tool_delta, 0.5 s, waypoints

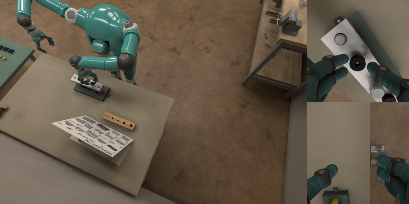R -825 915 861, 0 100 0, 37 0 93, 62, tips 0 -40 145, 12 39 147, -12 39 147. L -471 972 586, -1 100 0, -88 -1 -47, 28, tips 0 23 145, 12 -22 146, -12 -23 147. Base. Camera 1983, -2 92 40, 100 2 0

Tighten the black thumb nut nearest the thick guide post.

R500500500500500500501t500500500i500500500m500500500 L502498501500501375499t500500500i500500500m500500500 B500500500
